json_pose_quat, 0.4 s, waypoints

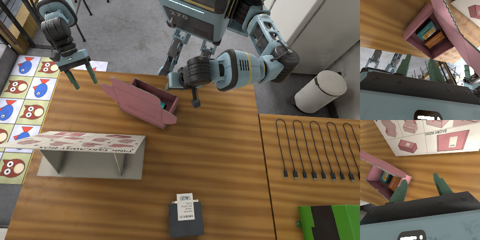R 637 -223 170, 36 53 -77, 64 -74 -21, 66. L 523 119 224, -15 -40 -90, 58 -78 25, 45. Base. Camera 933 274 889, -40 -11 -91, -42 90 8
{"right": {"position": [0.637, -0.223, 0.170], "rotation": [0.205, -0.893, -0.299, -0.268], "gripper": 0.066}, "left": {"position": [0.523, 0.119, 0.224], "rotation": [0.174, 0.934, 0.283, -0.135], "gripper": 0.045}, "base": [0.000, 0.000, 0.000]}

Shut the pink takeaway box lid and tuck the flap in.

{"right": {"position": [0.676, -0.204, 0.172], "rotation": [0.260, -0.765, -0.440, -0.392]}, "left": {"position": [0.574, 0.149, 0.243], "rotation": [0.256, 0.810, 0.465, -0.248]}}
